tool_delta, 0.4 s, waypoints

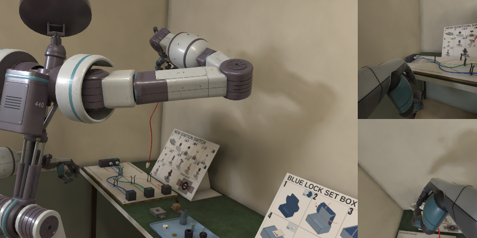R -70 81 1786, -42 65 64, 88 13 45, 1, tips 25 42 134, 27 71 136, 9 56 78. L -507 670 1825, 57 82 4, -32 26 -91, 10, tips 24 -37 134, 26 -79 136, 9 -54 93. Base. Camera 1481, 1 17 99, 100 -6 0

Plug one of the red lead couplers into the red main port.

R518497523495499501499t501508496i502492496m500500500 L500500500500500500500t499500500i500500500m500500500 B500500500
